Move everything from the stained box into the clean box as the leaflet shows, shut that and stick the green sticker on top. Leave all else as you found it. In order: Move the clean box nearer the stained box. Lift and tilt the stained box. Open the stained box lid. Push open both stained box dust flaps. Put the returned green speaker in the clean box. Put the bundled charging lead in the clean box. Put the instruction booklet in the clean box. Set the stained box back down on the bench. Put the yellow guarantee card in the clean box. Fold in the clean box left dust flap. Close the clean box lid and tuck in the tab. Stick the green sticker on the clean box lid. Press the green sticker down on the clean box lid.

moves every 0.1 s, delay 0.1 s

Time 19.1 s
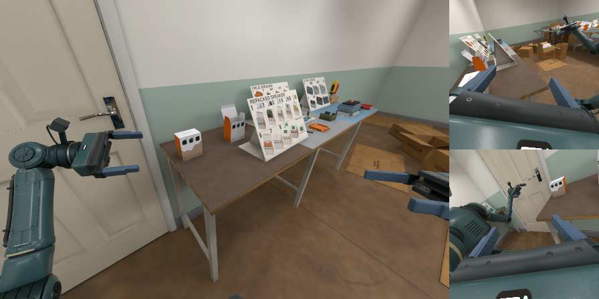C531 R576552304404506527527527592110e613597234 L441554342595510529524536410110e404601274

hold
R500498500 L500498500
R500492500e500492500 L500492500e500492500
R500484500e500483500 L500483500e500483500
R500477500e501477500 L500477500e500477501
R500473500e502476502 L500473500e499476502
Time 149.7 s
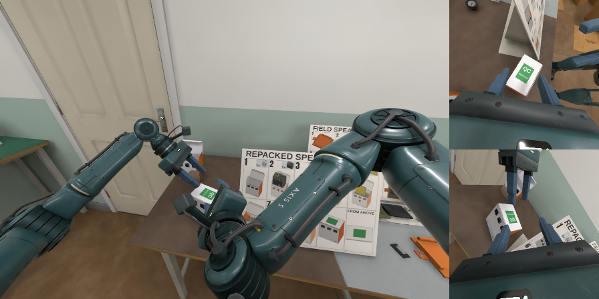C531 R494575321483538591544420541060e565527306 L480582344566574489483500401060e403575297

L488476496
L492485498
L496494499
hold
hold
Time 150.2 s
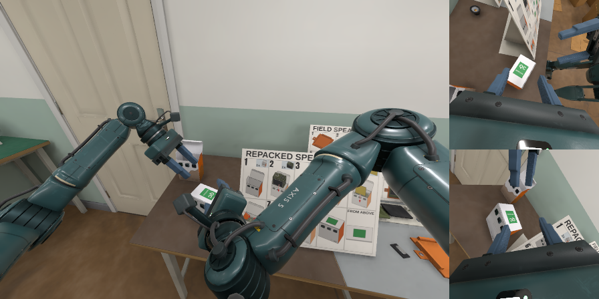C531 R494575321483538591544420541060e565528306 L475573343566574489483500401060e400570297

hold
hold
hold
hold
hold
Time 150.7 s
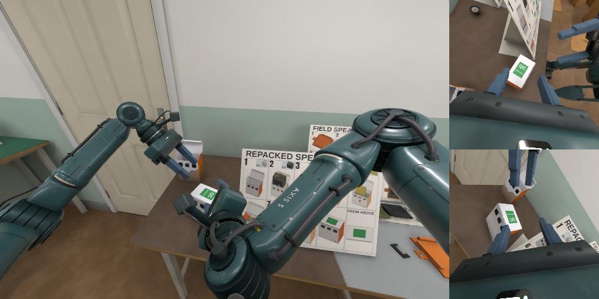C531 R494575321483538591544420541060e565528306 L475573343566574489483500401060e400570297

hold
hold
hold
hold
hold
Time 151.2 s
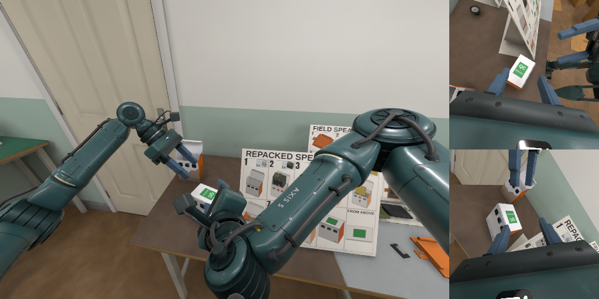C531 R494575321483538591544420541060e565528306 L475573343566574489483500401060e400570297

done
